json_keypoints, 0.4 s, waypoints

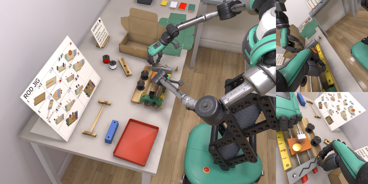R 529 -125 72, -1 -1 -100, 81 58 -2, 6, tips 16 34 124, 25 53 126, 7 56 125, -10 43 56, -22 42 51. L 434 44 45, 0 0 -100, 1 100 0, 0, tips 14 -40 124, 17 -51 125, 6 -44 68, -10 -41 61, -21 -40 55. Base. Camera 315 1056 1157, 17 -64 -75, -96 -27 1
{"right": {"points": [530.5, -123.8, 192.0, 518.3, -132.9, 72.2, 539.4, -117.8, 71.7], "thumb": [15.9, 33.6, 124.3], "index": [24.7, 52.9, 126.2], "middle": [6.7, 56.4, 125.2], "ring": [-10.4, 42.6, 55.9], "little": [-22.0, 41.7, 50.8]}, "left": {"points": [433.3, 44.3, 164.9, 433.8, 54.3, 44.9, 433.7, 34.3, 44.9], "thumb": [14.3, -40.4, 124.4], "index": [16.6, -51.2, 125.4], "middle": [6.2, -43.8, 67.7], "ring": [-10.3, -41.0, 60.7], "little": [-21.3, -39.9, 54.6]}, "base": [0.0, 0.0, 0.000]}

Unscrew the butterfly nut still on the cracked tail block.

{"right": {"points": [531.1, -126.1, 191.6, 522.7, -133.7, 71.7, 537.1, -119.8, 71.5], "thumb": [15.9, 49.5, 119.2], "index": [22.0, 44.0, 122.9], "middle": [5.7, 48.4, 121.2], "ring": [-10.7, 43.0, 55.5], "little": [-21.6, 41.7, 50.7]}, "left": {"points": [433.2, 44.9, 160.7, 433.4, 55.1, 40.7, 433.2, 34.9, 40.7], "thumb": [15.0, -44.2, 123.0], "index": [17.1, -45.7, 124.5], "middle": [6.2, -43.8, 67.6], "ring": [-10.5, -41.1, 60.9], "little": [-20.7, -39.7, 55.4]}, "base": [-0.1, 0.2, 0.000]}
